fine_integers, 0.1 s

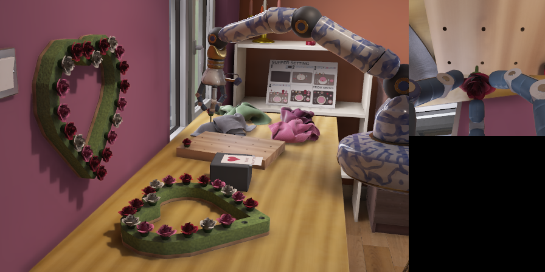R 672 -169 142, 9 -3 -100, 65 76 4, 32, tips 0 -25 146, 20 12 145, -21 12 146. Base. Camera 300 1562 529, 21 -94 -27, -97 -23 1
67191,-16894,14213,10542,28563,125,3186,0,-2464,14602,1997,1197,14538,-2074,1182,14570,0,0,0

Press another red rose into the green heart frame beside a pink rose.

65360,-11496,14285,10293,28655,137,1736,0,-2144,14489,1663,937,14437,-1691,925,14435,-2,1,-2
